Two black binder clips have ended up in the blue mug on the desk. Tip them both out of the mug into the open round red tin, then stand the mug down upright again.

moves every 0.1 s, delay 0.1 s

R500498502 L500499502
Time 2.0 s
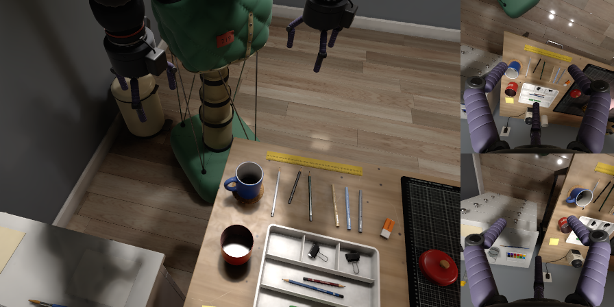C556 R454620362500600500585500552102e426507427 L545623401500600500585500552102e553511473

R505505500501504498500
R513515497503511495500
R523529493506519492500
R530539490509527489500
R535546489512532488500
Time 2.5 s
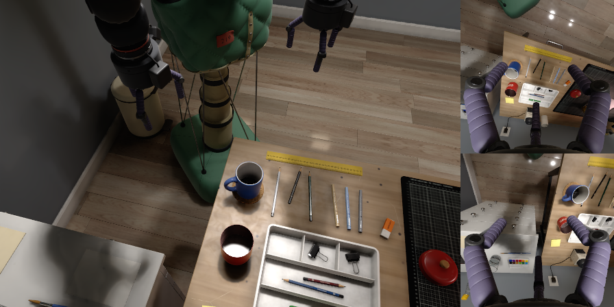C556 R460628359508599506593490535102e428512419 L545623402500600500585500552102e553511472

R537548489514535487500 L501498501
R538548490516536487500
R537547491518536488500
R535545493520536489500
R534543494522535490500
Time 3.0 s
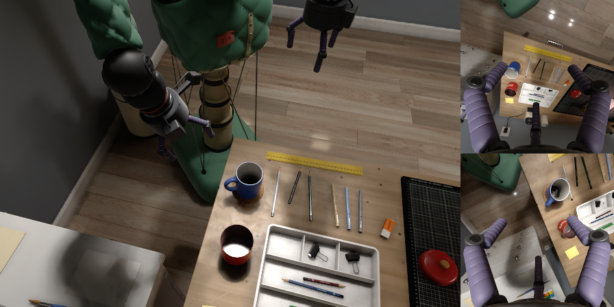C556 R474647355530594518595473485102e432527404 L545623401500600500585500552102e553511473

R532541495523534491500
R530539496525533492500
R529536497527532493500
R527534499528531494500
R526532500530529495500
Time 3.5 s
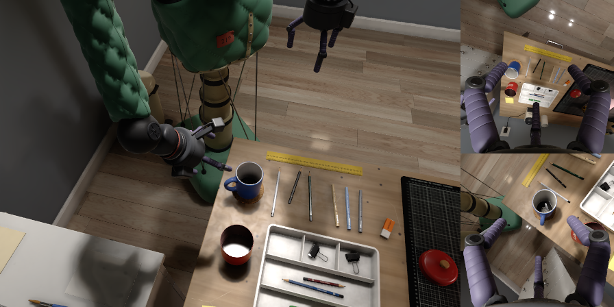C556 R488667352554578532568482429102e435554389 L545623401500600500585500552102e553511473

R524530502531528495500
R522527503532526496500
R521525504533524497500
R518521505532521498500
R515518505529517498500
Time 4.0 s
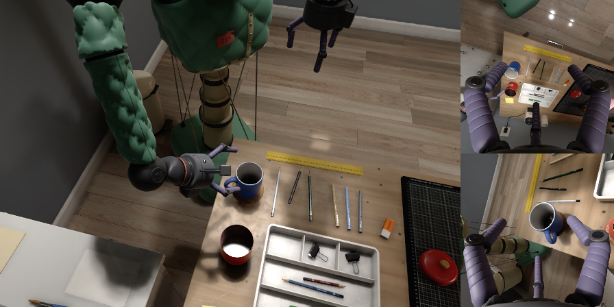C556 R497678353570559540539515409102e437573384 L545623401500600500585500552102e553511473

R512513505524513498500
R508509505519510499500
R505505504513507499500
R503502503507504500500
R502500502503502500500
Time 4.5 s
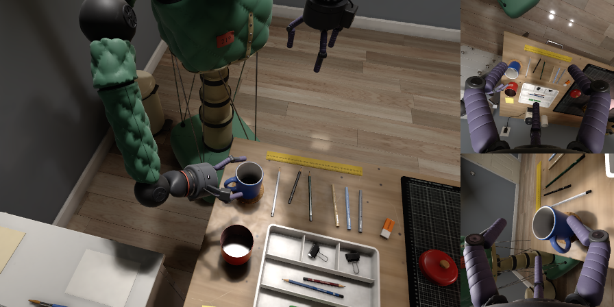C556 R501684354578544544524544413102e439590383 L545623401500600500585500552102e553511473

hold
hold
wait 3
R500497502
R501496503
hold
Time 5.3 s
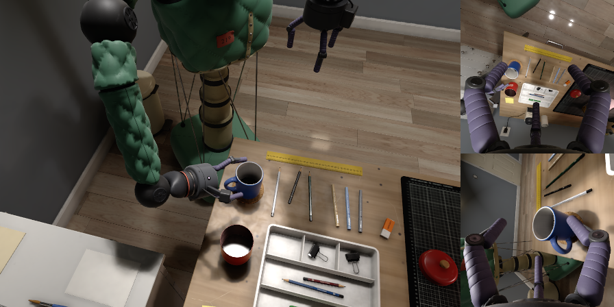C556 R501684354578544544523545414102e439590383 L545623401500600500585500552102e553511473

hold
hold
R503502504
R507507506
R513513510
R518517512
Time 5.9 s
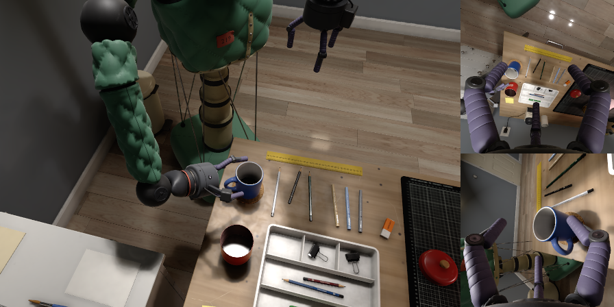C556 R503685356578544544523545414102e440591384 L545623401500600500585500552102e553511473

R520519514500500500500
R521518514
R520515514
R518512512500500500500
R515508510
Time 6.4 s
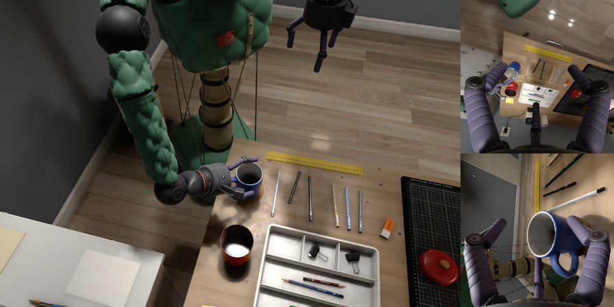C556 R511693361578544544523545414102e445597384 L545623401500600500585500552102e553511473

R511506507
R507502504
hold
hold
hold
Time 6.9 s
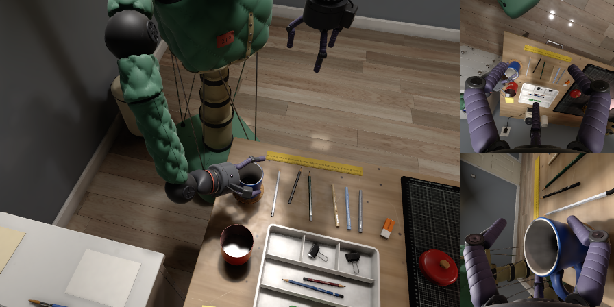C556 R515696363578544544523545414102e447599385 L545623401500600500585500552102e553511473

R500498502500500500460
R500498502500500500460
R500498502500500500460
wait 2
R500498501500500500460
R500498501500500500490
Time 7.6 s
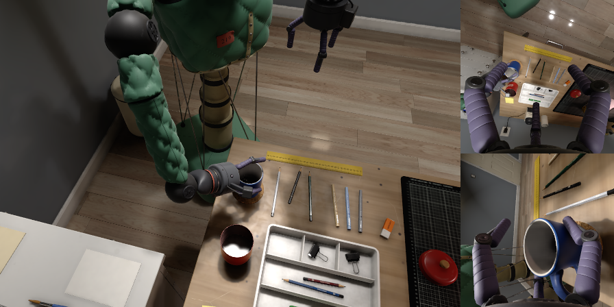C556 R515696363578544544523545414092e447598385 L545623401500600500585500552102e553511473

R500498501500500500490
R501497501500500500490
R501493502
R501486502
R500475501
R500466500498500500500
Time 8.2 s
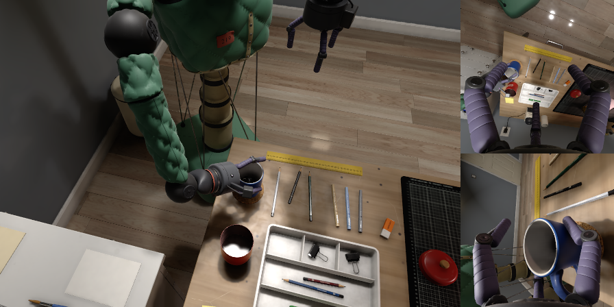C556 R515694363578543544523546414091e446595384 L545623401500600500585500552102e553511473

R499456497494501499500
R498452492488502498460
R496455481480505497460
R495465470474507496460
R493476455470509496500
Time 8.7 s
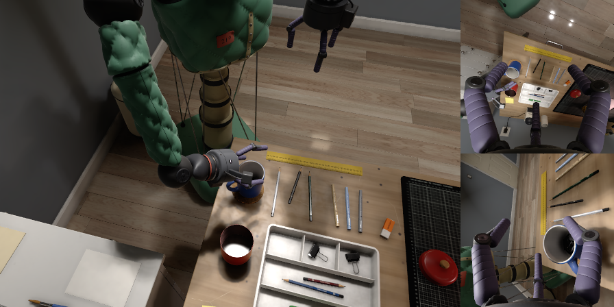C556 R514676358581548534521530407093e442574385 L545623401500600500585500552102e553511473

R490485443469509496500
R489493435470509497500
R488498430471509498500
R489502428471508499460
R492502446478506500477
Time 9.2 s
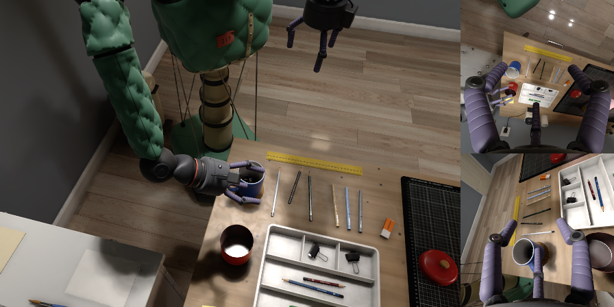C556 R510672332586551501509487401054e439574385 L545623401500600500585500552102e553511473

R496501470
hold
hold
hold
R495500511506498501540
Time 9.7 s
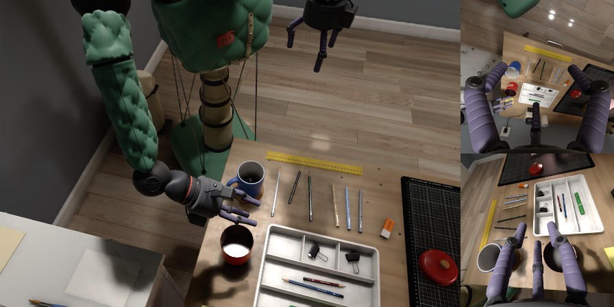C556 R509673321585551490505472404041e439577385 L545623401500600500585500552102e553511473

R490502522513497501540
R485504534522494502540
R483505541528493503540
R483506546532491503540
R483507548535491504534
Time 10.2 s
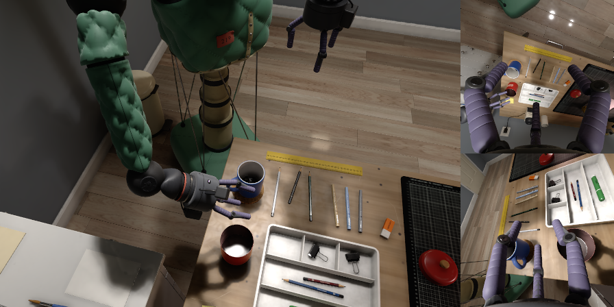C556 R504675332584553509512497401078e436578384 L545623401500600500585500552102e553511473

R485508547534491504500
R488508544530492504500
R495508539523494502500
R500507531515496501500
R503505522509497501500
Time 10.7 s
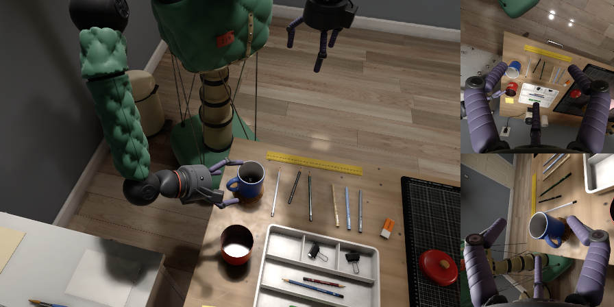C556 R499679350580546540522540411102e437586384 L545623401500600500585500552102e553511473

R503503513
hold
R501499503
hold
hold
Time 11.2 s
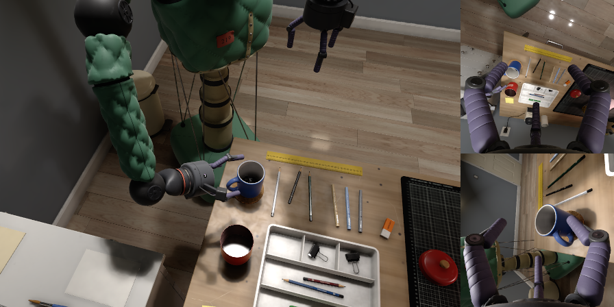C556 R499681354578544544523545414102e437587384 L545623401500600500585500552102e553511473

hold
R504502503
R508507505
R513513509
R517517511
R520521513500500499500
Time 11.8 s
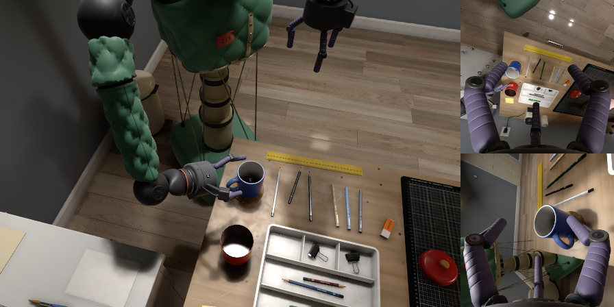C556 R501683355578544544523545414102e438589384 L545623401500600500585500552102e553511473

R522522513
R523521514
R522518514
R521515513
R518512511
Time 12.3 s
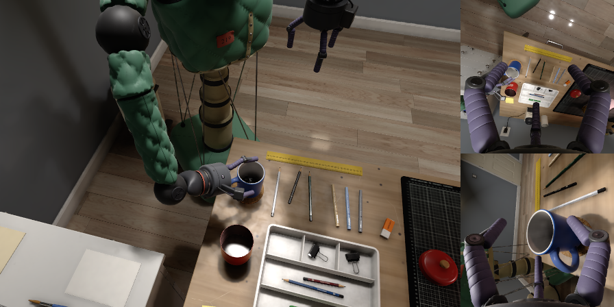C556 R511693361579543544524545414102e445597385 L545623401500600500585500552102e553511473

R514509510
R511505507
R507502505
hold
hold
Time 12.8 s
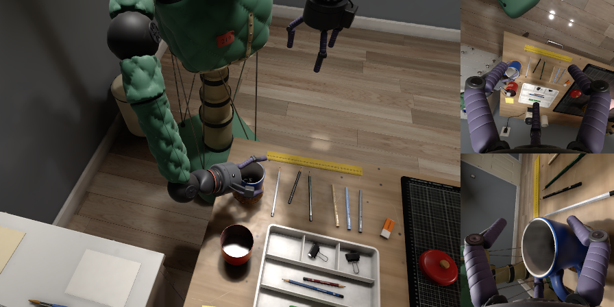C556 R516697364579543544524545414102e448600385 L545623401500600500585500552102e553511473

hold
R500498501500500500460
R500498501500500500460
R500498501500500500460
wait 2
R500498502500500500460
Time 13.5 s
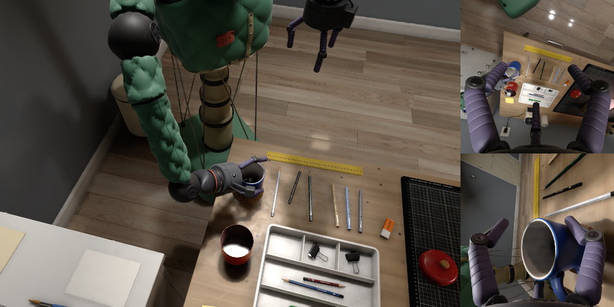C556 R517697364579543544523545414091e448600385 L545623401500600500585500552102e553511473

R500497502500500500490
R500492502500500500490
R500485502500500500490
R500475501
R500466500499500500500
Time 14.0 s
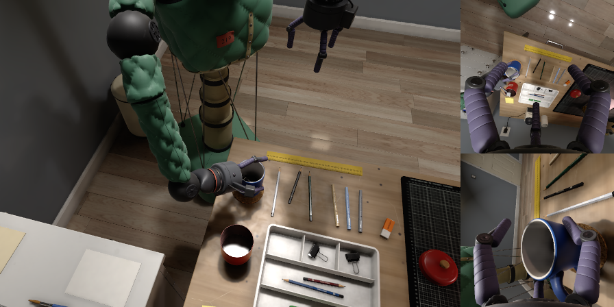C556 R517695364579543544523545414091e447596385 L545623401500600500585500552102e553511473

R499456497494501499500
R498450491487503498500
R496454479479505497500
R494463468474507497500
R491476454470508497500
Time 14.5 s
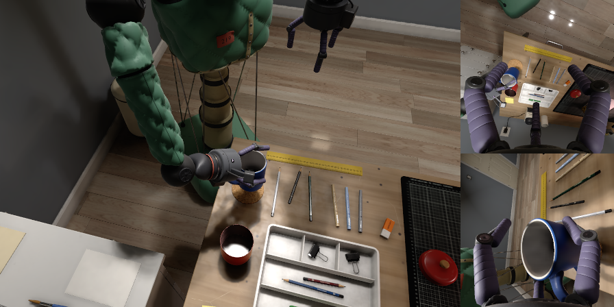C556 R516678359582548533520529407091e443575385 L545623401500600500585500552102e553511473

R489484442469509497500
R487492433470509498500
R486496429471509498500
R486500428472508499500
R487503428472508500500
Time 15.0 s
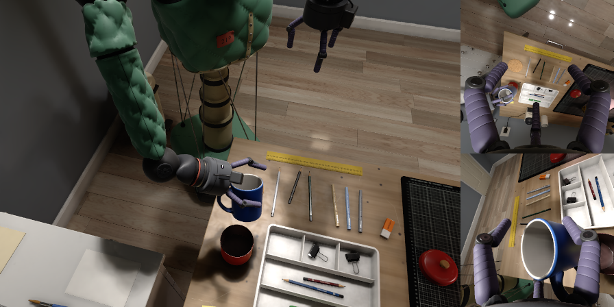C556 R511673333586551501509486401091e439575385 L545623401500600500585500552102e553511473

R487507430471507501500
R488511435470506501500
R490513449471505501500
R493514465474504501500
R496513483478503501500
